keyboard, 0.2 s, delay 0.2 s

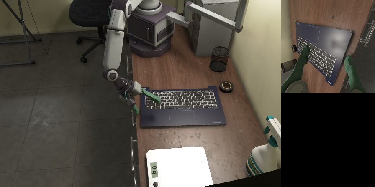R -8 882 772, 61 79 -3, -79 61 5, 100. Camera 938, -3 72 69, 100 4 0

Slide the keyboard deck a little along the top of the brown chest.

> a15 r34
